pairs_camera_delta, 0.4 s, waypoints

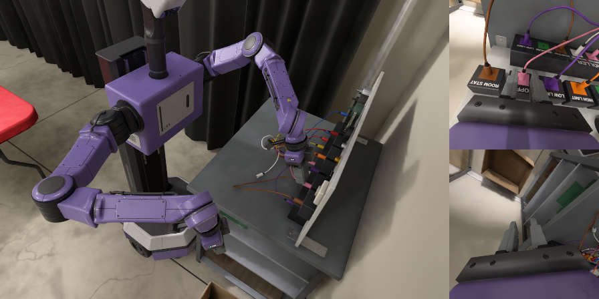R -15 269 775, 21 63 74, -20 -72 67, 27. L 256 89 898, 29 81 52, 52 -58 62, 27. Base. Camera 1674, 8 -69 -72

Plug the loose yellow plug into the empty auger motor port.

R: position x=-1 y=-1 z=+0 rotation rx=-0.1 ry=+0.0 rz=+0.0 | L: position x=-35 y=-97 z=+62 rotation rx=+6.1 ry=-21.8 rz=-20.8 | base forward=+0 left=+0 turn_left=+0.0
